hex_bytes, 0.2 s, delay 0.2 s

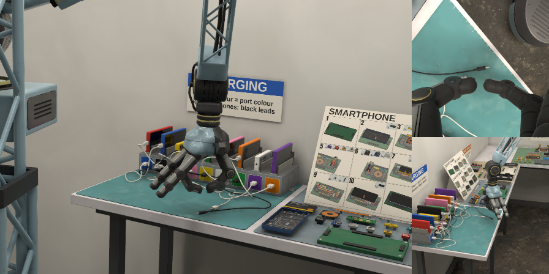R 17 433 1434, -1 100 1, -95 -1 -32, 10, tips 0 -18 158, 30 123 159, 0 15 160, -30 125 157. Camera 495, 1 20 98, 100 -5 0

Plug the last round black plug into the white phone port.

8027F18157D3826468F05800800800800800800800800800800800800
